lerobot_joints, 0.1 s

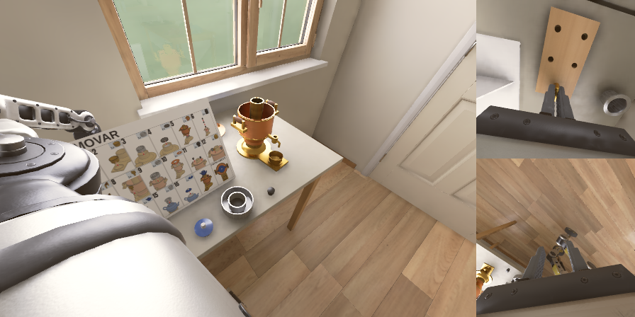R joints 0 125 17 119 -52 86 80, 320 -320 364, 0 0 -100, -73 -68 0, 42. L joints 66 109 -110 77 -69 51 125, 137 673 43, 0 0 -100, 25 97 0, 6. Torso joints 400. Base. Head 40 45. Camera 102 53 526, 54 46 -70, 65 -76 0
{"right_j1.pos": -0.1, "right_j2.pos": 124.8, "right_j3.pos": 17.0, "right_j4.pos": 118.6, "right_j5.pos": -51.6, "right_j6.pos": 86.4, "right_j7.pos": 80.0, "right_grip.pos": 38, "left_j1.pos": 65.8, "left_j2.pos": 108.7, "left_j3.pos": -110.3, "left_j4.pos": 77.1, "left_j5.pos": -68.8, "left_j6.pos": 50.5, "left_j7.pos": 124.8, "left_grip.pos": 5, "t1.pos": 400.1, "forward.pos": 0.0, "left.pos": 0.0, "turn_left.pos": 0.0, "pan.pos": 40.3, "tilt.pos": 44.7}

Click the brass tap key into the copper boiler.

{"right_j1.pos": -0.1, "right_j2.pos": 124.8, "right_j3.pos": 17.0, "right_j4.pos": 118.6, "right_j5.pos": -51.6, "right_j6.pos": 86.4, "right_j7.pos": 80.0, "right_grip.pos": 38, "left_j1.pos": 64.7, "left_j2.pos": 110.8, "left_j3.pos": -105.2, "left_j4.pos": 79.1, "left_j5.pos": -70.8, "left_j6.pos": 54.3, "left_j7.pos": 124.8, "left_grip.pos": 0, "t1.pos": 400.1, "forward.pos": 0.2, "left.pos": -0.1, "turn_left.pos": 0.0, "pan.pos": 40.3, "tilt.pos": 44.7}
